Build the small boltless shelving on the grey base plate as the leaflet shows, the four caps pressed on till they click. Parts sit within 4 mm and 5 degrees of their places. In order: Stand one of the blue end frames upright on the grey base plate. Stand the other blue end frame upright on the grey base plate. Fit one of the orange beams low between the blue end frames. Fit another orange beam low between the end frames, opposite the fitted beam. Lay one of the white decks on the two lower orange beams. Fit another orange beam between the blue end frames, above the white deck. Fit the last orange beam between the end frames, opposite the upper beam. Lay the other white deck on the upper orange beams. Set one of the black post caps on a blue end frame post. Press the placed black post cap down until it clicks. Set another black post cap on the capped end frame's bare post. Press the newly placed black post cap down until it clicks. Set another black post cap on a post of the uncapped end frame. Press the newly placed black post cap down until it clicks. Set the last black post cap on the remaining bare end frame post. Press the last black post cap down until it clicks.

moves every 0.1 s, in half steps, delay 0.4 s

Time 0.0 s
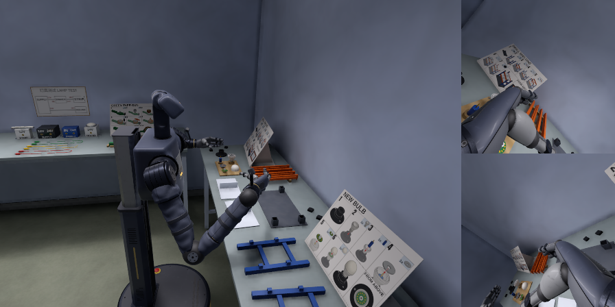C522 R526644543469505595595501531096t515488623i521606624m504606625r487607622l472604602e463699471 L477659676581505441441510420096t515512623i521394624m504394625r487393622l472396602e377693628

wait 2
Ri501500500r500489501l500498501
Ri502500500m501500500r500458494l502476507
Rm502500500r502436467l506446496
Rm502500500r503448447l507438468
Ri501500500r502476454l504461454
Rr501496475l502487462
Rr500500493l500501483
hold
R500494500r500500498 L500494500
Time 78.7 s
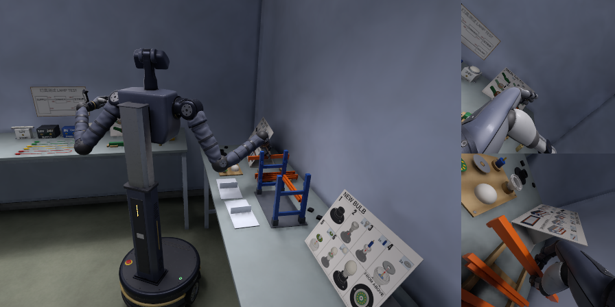C522 R558668664550586510481499598017t515531624i524563625m506563625r491541557l479540552e484658594 L296603729585505552552510415096t515512623i521394624m504394625r487393622l472396602e291647620

R458412469497508500500r500502499l500501500
R464412470498510497500e522482497
R465414471496510498500
R471426476496510498500
R479442481498508497500
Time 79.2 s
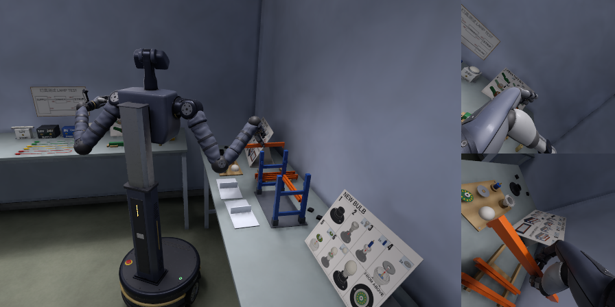C522 R546644654552585506486501599017t515531624i524563625m506563625r490542556l478542551e486655587 L296603729585505552552510415096t515512623i521394624m504394625r487393622l472396602e291647620

R486458488498506497500e526472484
R490472493e521472475
R495484496498502501500e513482484
Re505492494
hold
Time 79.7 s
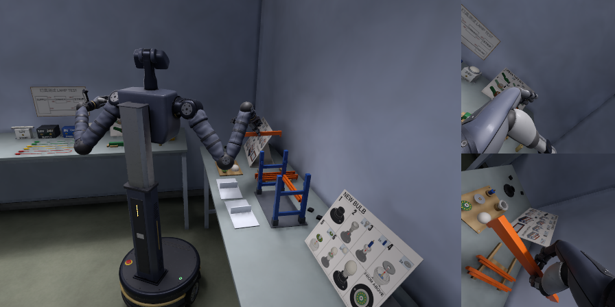C522 R540629649555584501494503600017t515531624i524563625m506563625r490543556l478542551e493648586 L296603729585505552552510415096t515512623i521394624m504394625r487393622l472396602e291647620

hold
hold
hold
B503500498
B510500491
B520500482
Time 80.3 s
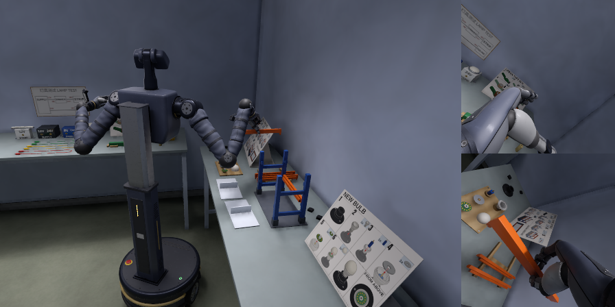C522 R540627649554584499495504600017t515531624i524563625m506563625r490543556l478542551e495646583 L296603729585505552552510415096t515512623i521394624m504394625r487393622l472396602e291647620

B531499472
R503502508 L505502511 B541499464
R503502505 B550498458
B556498452
L504500502 B561497447
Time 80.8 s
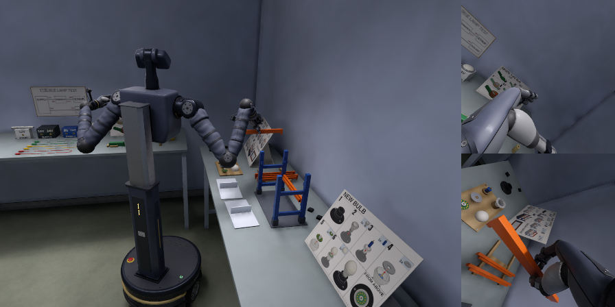C522 R545627648554584496501504600017t515531624i524563625m506563625r490543556l478542551e496646586 L307602744588505547546510412096t515512623i521394624m504394625r487393622l472396602e294647632

R502500499 B564497445
B565496444
B565496445
B563497447
B559497452
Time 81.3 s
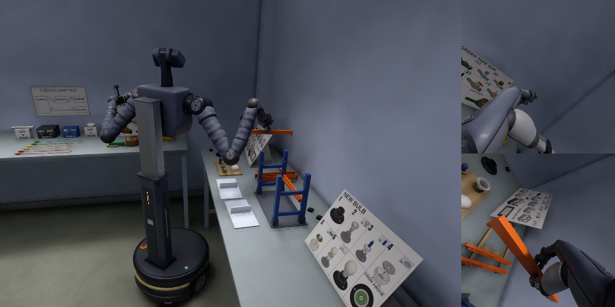C522 R561627646553584485520504598017t515531624i524563625m506563625r490543556l478542551e501646594 L347603787596505528528510404096t515512623i521394624m504394625r487393622l472396602e312647678

B553497455
B545498461
B536499470
R496498498 L494498495 B527499478
L492498496 B517499486
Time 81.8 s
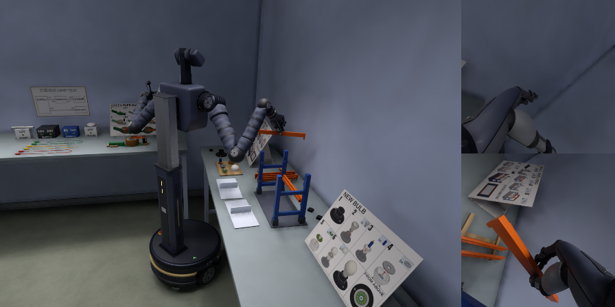C522 R578627641548584475539504592017t515531624i524563625m506563625r490543556l478542551e508646602 L395603822599505509508509401096t515512623i521394624m504394625r487393622l472396602e340647722

L492498496 B505499494
R494496499 B496499491
B488500477
R494498495 B481500460
L500500497 B474501447
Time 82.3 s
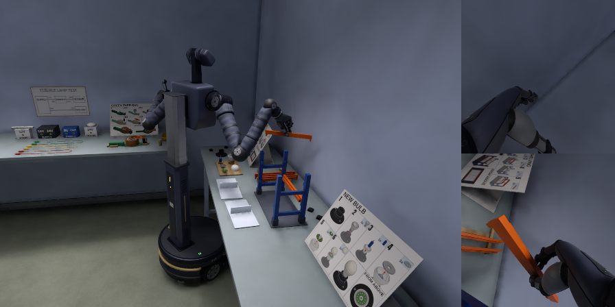C522 R583627640547584472545505589017t515531624i524563625m506563625r490543556l478542551e511646605 L411603830600506503503509400096t515512623i521394624m504394625r487393622l472396602e352647737

R497498495 B470501437
L499498498 B466502430
R496498498 B464502426
R497498500499502498500 B463503424
B464503427
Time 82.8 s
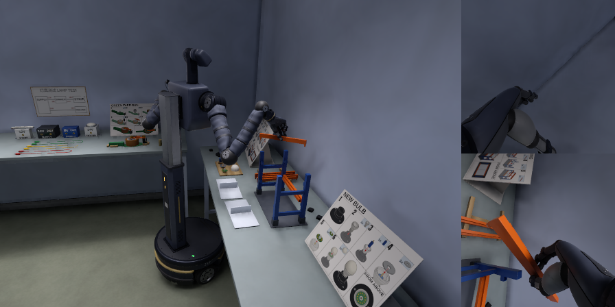C522 R565627612542584466557504582017t515531624i524563625m506563625r490543556l478542551e490646588 L423603825599505489488510401096t515512623i521394624m504394625r487393622l472396602e351647742

R498498501500500500500 B467502433
R500498503 B472502443
B477502453
R505500504 B483501467
R505500504 L502502503 B490501483
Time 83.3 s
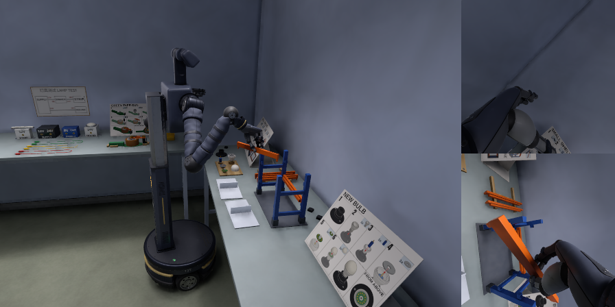C522 R523627568532584456577504563017t515531624i524563625m506562625r490543556l478542551e444646566 L443602811593505463462510408096t515512623i521394624m504394625r487393622l472396602e352647751

R505500504
R506498505 L502502503
hold
hold
hold
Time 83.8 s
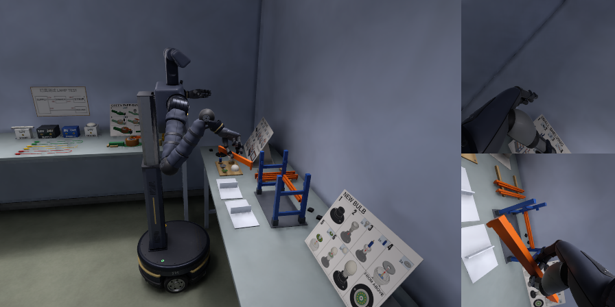C522 R503627554527584452584504554017t515531624i524563625m506562625r490543556l478542551e425646560 L450602805588505453452510413096t515512623i521394624m504394625r487393622l472396602e354647754

hold
R500500500
hold
L500500500
hold
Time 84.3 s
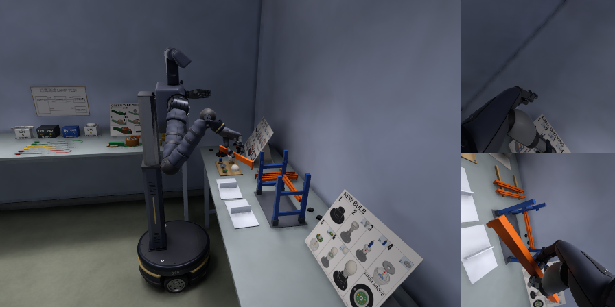C522 R504627555527584452584504555017t515531624i524563625m506562625r490543556l478542551e425646560 L450602805588505453453510412096t515512623i521394624m504394625r487393622l472396602e354647754

R502506503500502500500 L498500501 B500500500
R511520509502504499500
R523540515503510498500
R535558522505514497500
R543570526505518497500
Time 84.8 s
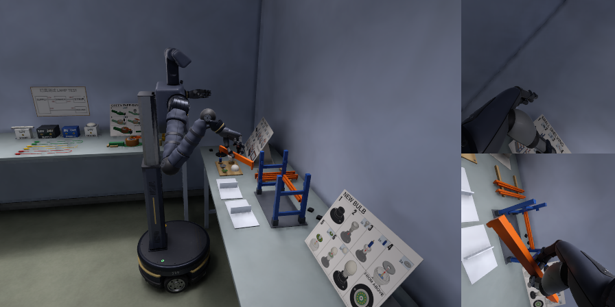C522 R505628555527584452584504554017t515531624i524563625m506562625r490543556l478542551e425646560 L450603805588505453453510412096t515512623i521394624m504394625r487393622l472396602e354647754

R548578530505520497500
R549580531505520497500
R552580532505522497500e515536548 L500500500
R555580532503524498500e526536553
R555580532502522499500e532532551
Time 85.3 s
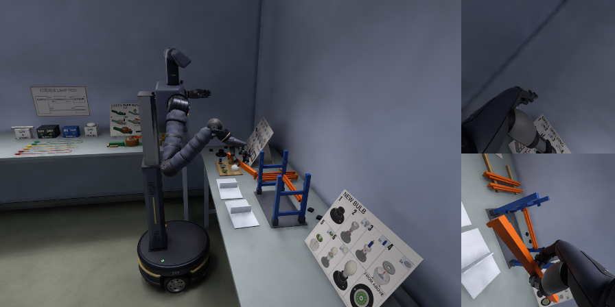C522 R514644561522585452591500542017t515531624i524563625m506562625r490543556l478542551e424653568 L450603805588505453453510412096t515512623i521394624m504394625r487393622l472396602e354647754

R557574528501520502500e536526548
R559564524501516502500
R557552521500510500500
R548540512
R536524506500502500500
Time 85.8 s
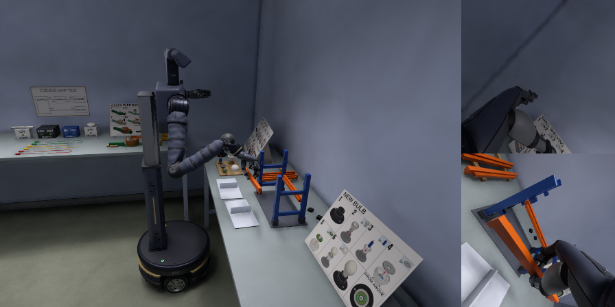C522 R529667569512586451598499522017t515531624i524563625m506562625r490543556l478542551e431661581 L450603805588505453453510412096t515512623i521394624m504394625r487393622l472396602e354647754

R523514505
R512506504
R506502501
hold
hold
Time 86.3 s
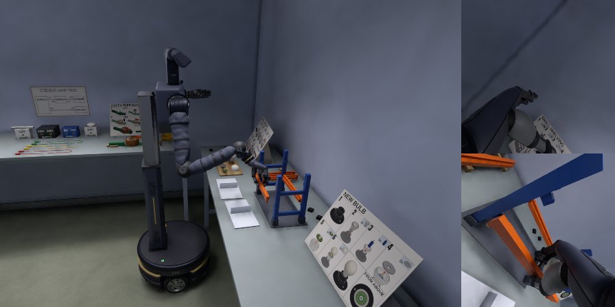C522 R541677573508587451599500517017t515531624i524563625m506562625r490543556l478542551e440663587 L450603805588505453453510412096t515512623i521394624m504394625r487393622l472396602e354647754

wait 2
R513498501 L500500500
R527500503502500499500
R534502503
R532502504
R524500503
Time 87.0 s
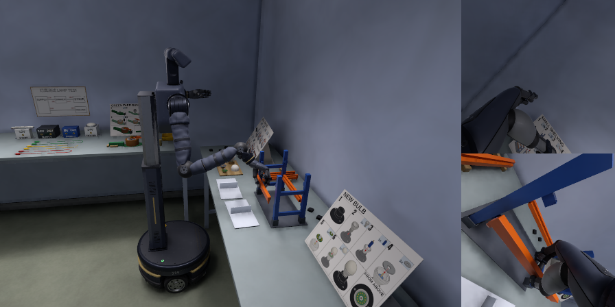C522 R542677573509587451599500517017t515531624i524563625m506562625r490543556l478542551e441663587 L450603805588505453453510412096t515512623i521394624m504394625r487393622l472396602e354647754

R514500502
R506498501499498498500
R501498502
hold
hold
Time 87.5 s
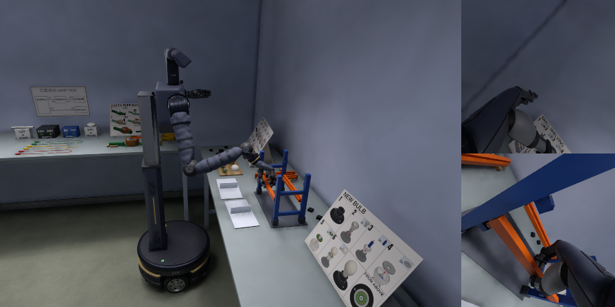C522 R549678573509587451599499517017t515531624i524563625m506562625r490543556l478542551e448662588 L450603805588505453453510412096t515512623i521394624m504394625r487393622l472396602e354647754

hold
R498504501
R498510501
R500512500
R500508500
hold
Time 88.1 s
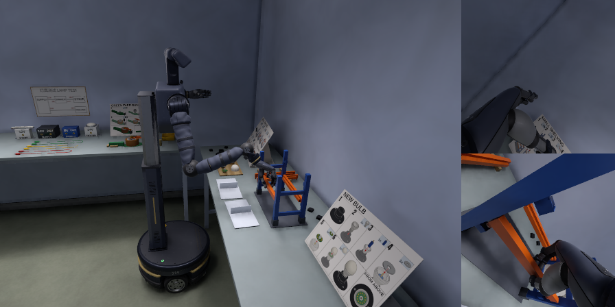C522 R550678574510587451598499518017t515531624i524563625m506562625r490543556l478542551e447662588 L450603805588505453453510412096t515512623i521394624m504394625r487393622l472396602e354647754

hold
hold
hold
hold
R500508500501500502500
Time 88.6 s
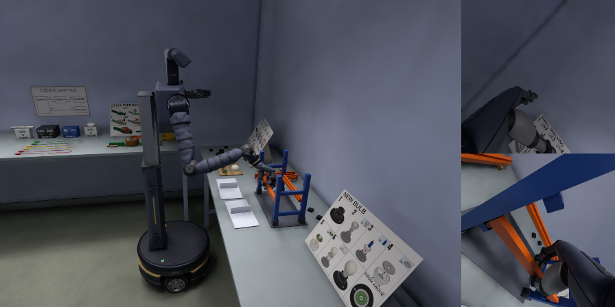C522 R550680574510587451598499518017t515531624i524563625m506562625r490543556l478542551e447662588 L450603805588505453453510412096t515512623i521394624m504394625r487393622l472396602e354647754

R500516500
R498514501
R497510500
hold
Rt501512497i500493498
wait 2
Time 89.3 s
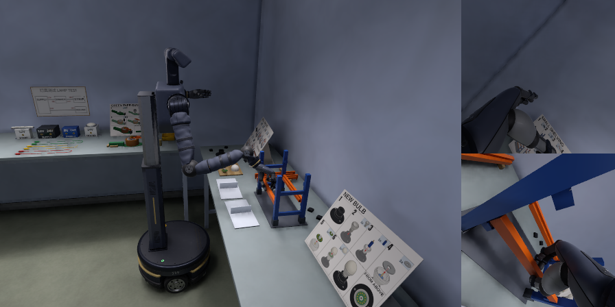C522 R550683574509587451598499518016t516531624i524563625m506563625r490543556l478542551e446663589 L450603805588505453453510412096t515512623i521394624m504394625r487393622l472396602e354647754

hold
R500500500t500506498i499497499m499497499
Rt499500500i499500500m500499500
Rt500499500i500502500m500502500
Rt500497500i500503500m500503500
Rt500496500i500504500m500504500
Rt500494500i500506500m500506500r500499502l500499501
Ri500504500r500497503l500500503
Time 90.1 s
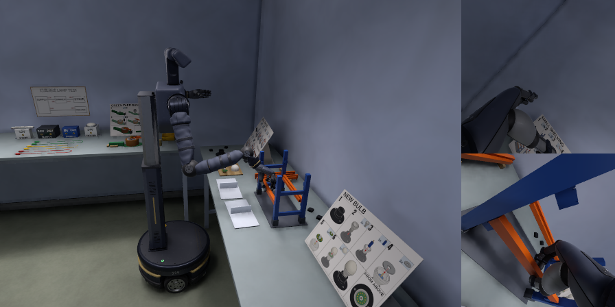C522 R550683574509587451598499518019t516530625i524564626m506564626r490543556l478542551e446663589 L450603806588505453453510412096t515512623i521394624m504394625r487393622l472396602e354647754

Rt500497500r500499505l500499504
Rr500499504l501497504
Rr500501505l501498505
Rr500499505
Rr500499504
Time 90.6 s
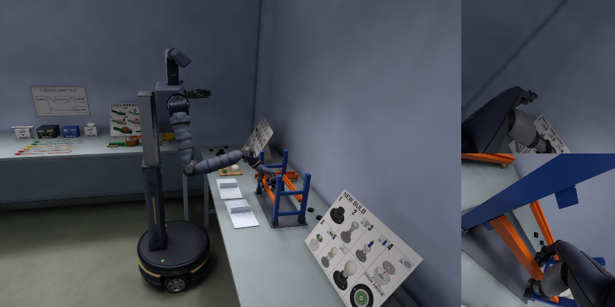C522 R550683574509587451598500518031t516524625i524570626m506570625r490541559l478541554e446663589 L450603805588505453453510412096t515512623i521394624m504394625r487393622l472396602e354647754

R498490501l500500502
R498470504r500500501
R495456506500502500500
R487450509500506500500
R473450514503514500500
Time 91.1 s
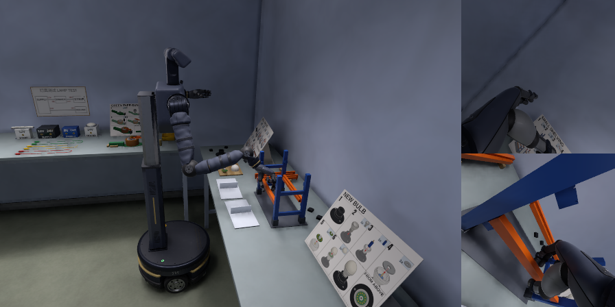C522 R550682574509587451598499518032t515524625i524570626m506571625r490540565l479539559e446663589 L450603805588505453453510412096t515512623i521394624m504394625r487393622l472396602e354647754

R455450520503522500500
R440452526504528499500
R429456531506530498500
R428466534507530495500
R437478535503526493500
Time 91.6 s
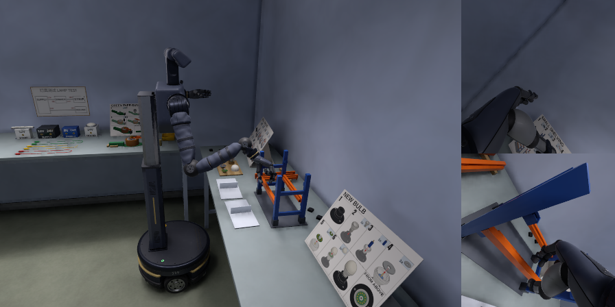C522 R543669577505588452600499508032t515524625i524570626m506571625r490540566l478539560e448663590 L450603805588505453453510412096t515512623i521394624m504394625r487393622l472396602e354647754

R441496542499524488500
R438514554496524483500e432518532
R438526561492522479500e417510510
R443534561491520477500e419500489
R452538546495518479500e429498497
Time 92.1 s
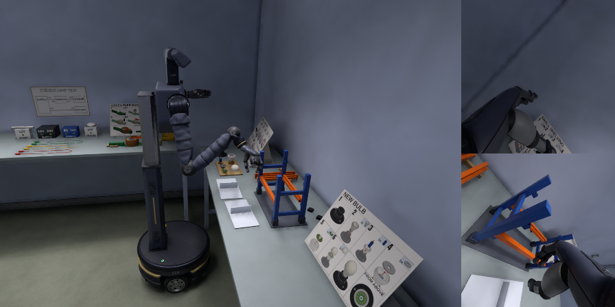C522 R523662588500589455597490480032t515524625i524570626m506571625r490540566l478539560e440668600 L450603805588505453453510412096t515512623i521394624m504394625r487393622l472396602e354647754

R464536528499516481500e443496503
R474532511504518482500e457494491
R480530497512520482500e464492487
R486528483516520481500e462492495
R487526472519520479500e464490491
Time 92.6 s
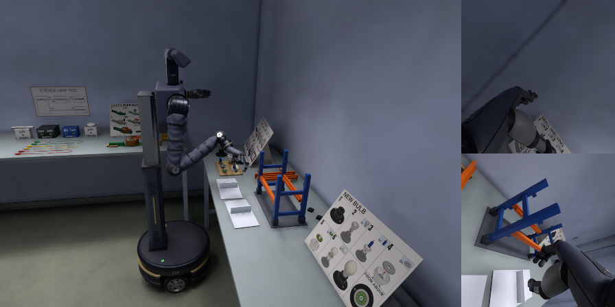C522 R510671601509586450588470464032t515524625i524570626m506571625r490540566l478539560e419668601 L450603805588505453453510412096t515512623i521394624m504394625r487393622l472396602e354647754

R491524467522520479500e470490485
R495522462523520481500e474488481
R497520458524518483500e476488480
R499518457524518483500e476490487
R500516456524518483500e478492496
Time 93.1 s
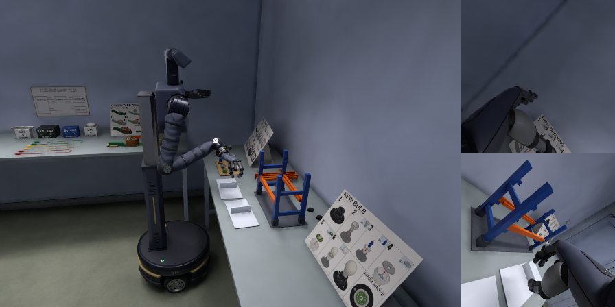C522 R507678596517591461574463444032t515524625i524570626m506571625r490540566l478539560e409666597 L450603805588505453453510412096t515512623i521394624m504394625r487393622l472396602e354647754

R502516454526518481500e477492499
R502516454526518481500
R501518453526516484500
R502518452526516484500
R502516452526518481500
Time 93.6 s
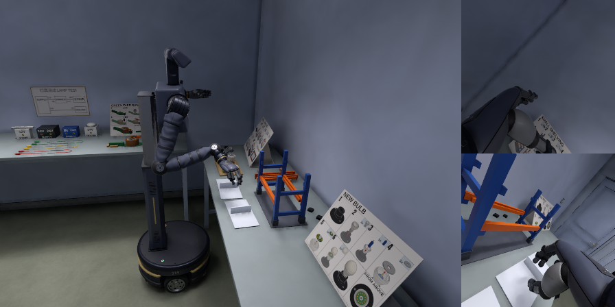C522 R508683585527594480556468424032t515524625i524570626m506571625r490540566l478539560e403663594 L450603805588505453453510412096t515512623i521394624m504394625r487393622l472396602e354647754

R502516452526518481500
R501516450527516483500e491490484
R501516453526516484500e491488474
R501516453523516484500e494492485
R503516459520514486500
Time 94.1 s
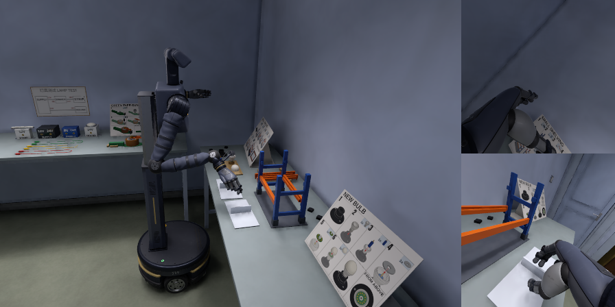C522 R509688572541591498538481410032t515524625i524570626m506571625r490540566l478539560e399662595 L450603805588505453453510412096t515512623i521394624m504394625r487393622l472396602e354647754

R502512469516510488500
R502508479511508492500
R500506486507506495500
R500502493503502498500
hold
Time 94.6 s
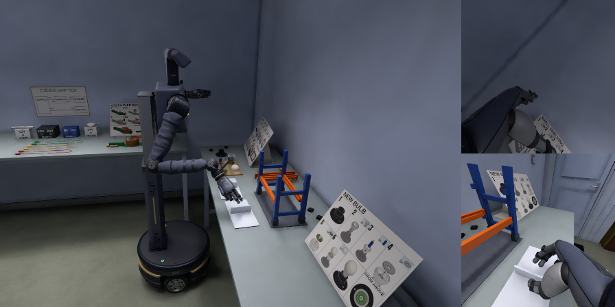C522 R510692560555583512524498403032t515524625i524570626m506571625r490540566l478539560e398660592 L450603805588505453453510412096t515512623i521394624m504394625r487393622l472396602e354647754

hold
R500500500
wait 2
R506514501t500502500i499499500m500499500
R511530502t500507499i499496499m500497499r500500499l501500499
R512536504t500502500i500499500m500499500r500500501l501500500
R512536504t500506499i500497499m500497499r500500499l500500499
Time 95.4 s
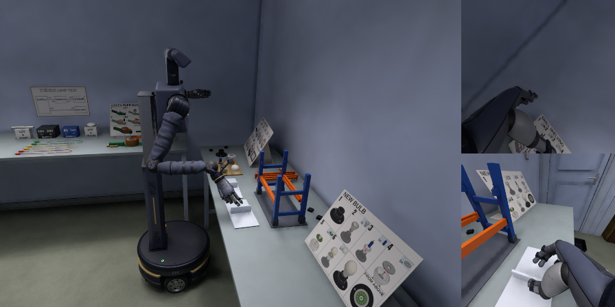C522 R510692559556582512522500402032t515524625i524570626m506571625r490540566l478539560e398660592 L450603805588505453453510412096t515512623i521394624m504394625r487393622l472396602e354647754

R510532503t499499500i500499500m500498500r500500501l500500501e510504500
R504528502t500503500r499500500l500500499e505498489
R503520500t500498501r500500501l500500501e502496486
R501514502501500502500t500503499m500499500r500500499l500500499e502496486
R500506500t500498500r500500501l500500501e501496492
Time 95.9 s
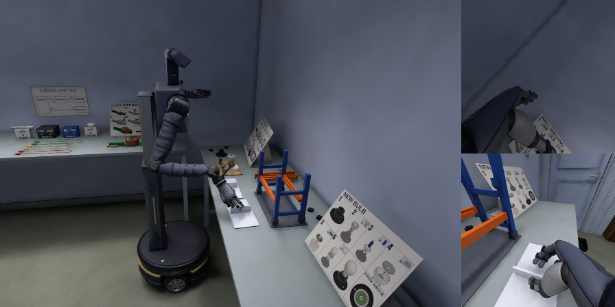C522 R513700560556582513522500403024t516529624i524567625m506568625r490540566l479539559e401662594 L450603805588505453453510412096t515512623i521394624m504394625r487393622l472396602e354647754

Rr500500501e500498497
hold
hold
hold
R497502500500502500500
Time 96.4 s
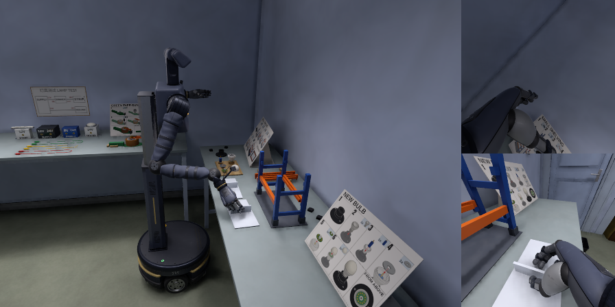C522 R514704560555582513522500403023t515528624i523567625m506566625r490540565l478539560e401661591 L450603806588505453453510412096t515512623i521394624m504394625r487393622l472396602e354647754

R497500500
Rr500500501
Rl500500499
hold
hold
hold
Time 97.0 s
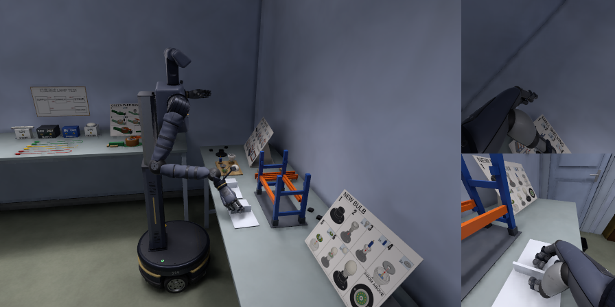C522 R513704560555582512521500402024t515527624i523567625m506566625r490540566l478539559e401661592 L450603805588505453453510412096t515512623i521394624m504394625r487393622l472396602e354647754

Rt500504500i500497500m500496500
hold
Rt500504500i500496500m500496500
Rt500504500i500496500m500496500
Rt500504500i500496500m500496500
Ri500496500m500496500
Rt500504500i500496500m500496500
Rt500504500i500496500m500496500
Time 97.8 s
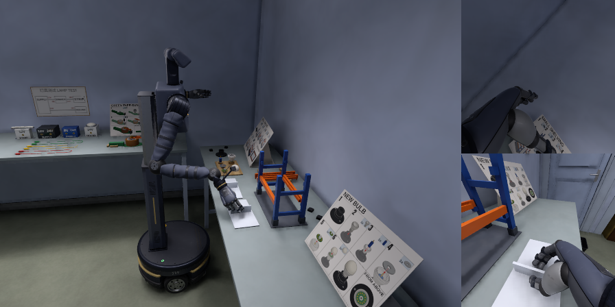C522 R513704560555582512521500402015t515532624i523562625m506561625r490540566l478539559e401661592 L450603805588505453453510412096t515512623i521394624m504394625r487393622l472396602e354647754

Ri500496500m500496500
Rt500504500i500496500m500495500
Rt500499500i500496500m500501500
Rt500503499i500499500m500499499
Rt500509497i499498499m500496498r500500498l501500499
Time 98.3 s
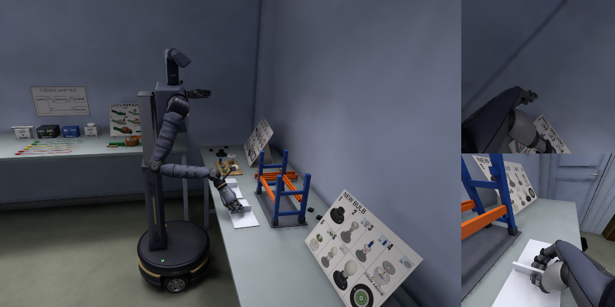C522 R513704560555582512521500402005t515537624i524556625m506556625r490540566l478539559e401661592 L450603805588505453453510412096t515512623i521394624m504394625r487393622l472396602e354647754

Rt501514495i499496498m499493497r500500497l501500497
R500490500t501515495i499494497
R500470500498500501500t501512496i499495498r500500497
R503446500t501510497m500495498r500500497l501501498
R506428505500502500500t501511496m500494497l501501498e505494479
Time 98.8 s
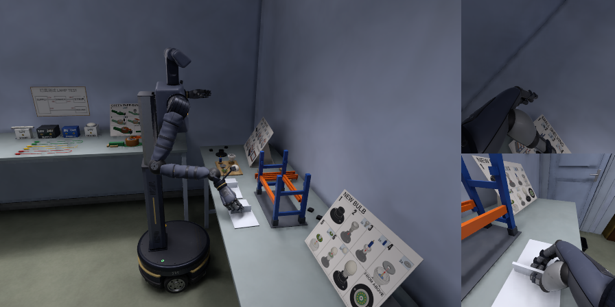C522 R513704560555582512521500402002t515538624i523555625m507555625r490540565l479539558e401661592 L450603806588505453453510412096t515512623i521394624m504394625r487393622l472396602e354647754

R514418512t501513496i499494498m500493497r500500497l500501498e518498480
R525412521499504498500t501514495r500500497l500500498e534506486
R531412527500504500500l500500498
R534410530500504500500r500501497l500500498
R531416527500504500500l500501498
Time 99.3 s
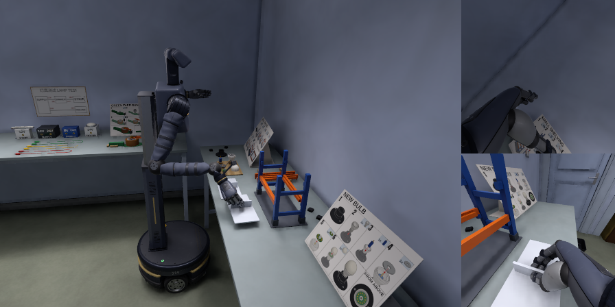C522 R514691561555583511520500402002t515538624i524555625m506555625r490540561l479540555e403661588 L450603805588505453453510412096t515512623i521394624m504394625r487393622l472396602e354647754

R527430520500504500500e562504488
R527450517e557500487
R534468513t502513495i498493497r499501499l500501499e556500492
R550486511e563502499
R571498513e574500504
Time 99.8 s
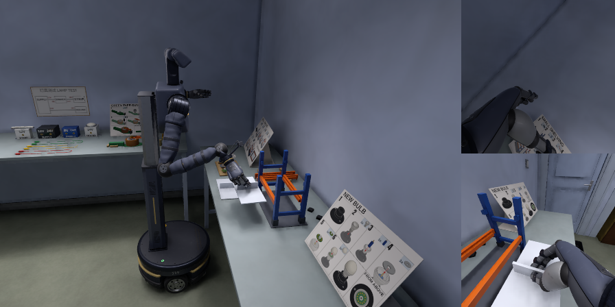C522 R523666568556583508516499401001t515539624i524555625m507555625r491541557l479541552e419663586 L450603805588505453453510412096t515512623i521394624m504394625r487393622l472396602e354647754

R585508516500500500500r500502499e580496509
R592512515e583494512
R592512515e580492516
R588510513e576488517
R577508511e564486518
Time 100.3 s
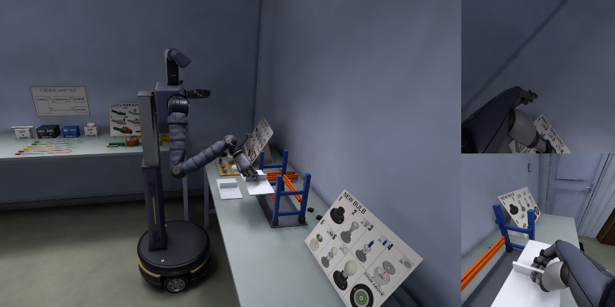C522 R539663572555583508516499401001t515538624i523555625m506555625r490542556l478542551e437663586 L450602805588505453453510412096t515512623i521394624m504394625r487393622l472396602e354647754

R560506509e550488516
R542504507e535490512
R525504504e522494507
R512500504e512496504
R504498502
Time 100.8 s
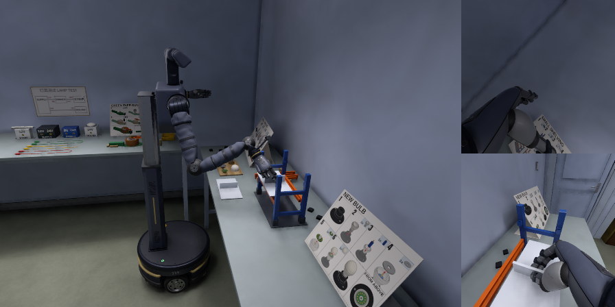C522 R560666575555583508516499401001t515538624i523555625m506555625r490543556l478542551e457660590 L450603805588505453453510412096t515512623i521394624m504394625r487393622l472396602e354647754

hold
hold
hold
hold
R500504500496502505500
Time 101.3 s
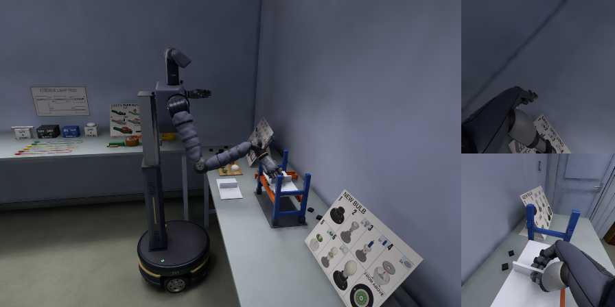C522 R565667576555583508516499401001t515538624i523555625m506555625r490543556l478542551e460659591 L450603805588505453453510412096t515512623i521394624m504394625r487393622l472396602e354647754

R500508500494502509500
R500510500494500509500
R500512500494500509500
R500514500496502508500
R501516502i499494498m499492496
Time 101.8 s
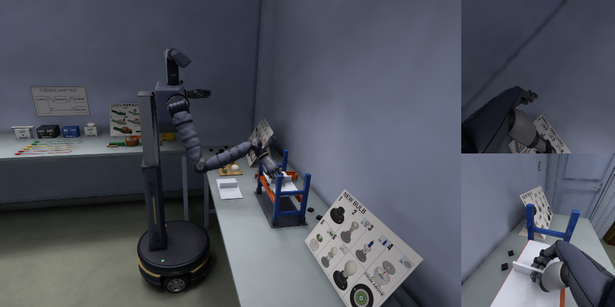C522 R565668576553585506515498401001t515538624i523555625m506555625r490543556l478542551e461659592 L450603805588505453453510412096t515512623i521394624m504394625r487393622l472396602e354647754

R503512500500500497500
R500508500501500494500
R497506500501500494500
R497504500500500493500
R496504498500500493500
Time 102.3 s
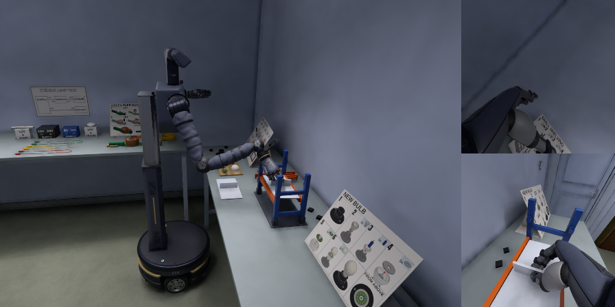C522 R566672576549587503515495401001t515538624i523555625m506554625r490543556l478542551e462659592 L450603805588505453453510412096t515512623i521394624m504394625r487393622l472396602e354647754

R497504500501500494500
R497504500
hold
hold
hold
